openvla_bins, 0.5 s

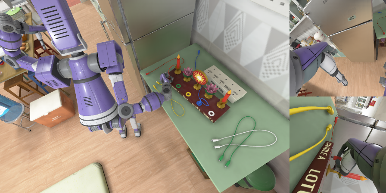R 197 -165 1068, 67 -50 55, -73 -60 34, 2, tips 18 34 106, 19 58 107, 6 45 63, -10 43 56. L -619 -362 912, 17 49 85, -50 79 -36, 96, tips 15 12 123, 21 -106 124, 4 -106 125, -13 -107 122. Base. Camera 924, -17 -49 -85

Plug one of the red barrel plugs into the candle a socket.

129 130 132 129 127 128 0 128 128 128 128 128 128 128 128 128 128 128 128 128 128 128 128 128 128 255 128 128 128 128 128 128 128 128 128 128 128 128 128 128 128
